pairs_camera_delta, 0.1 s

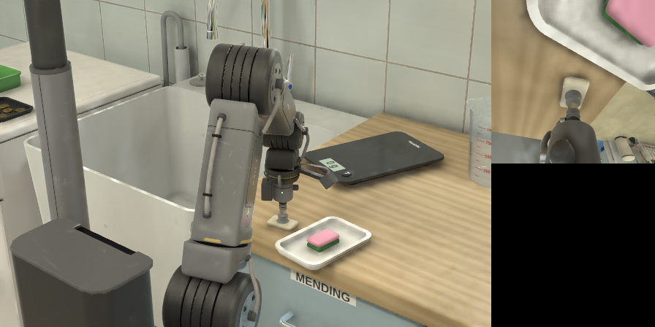R 73 116 1609, 2 91 42, -11 42 -90, 0. Camera 789, -2 -91 -42

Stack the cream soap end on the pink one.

position x=+0 y=-2 z=-1 rotation rx=+0.0 ry=-0.5 rz=-0.2
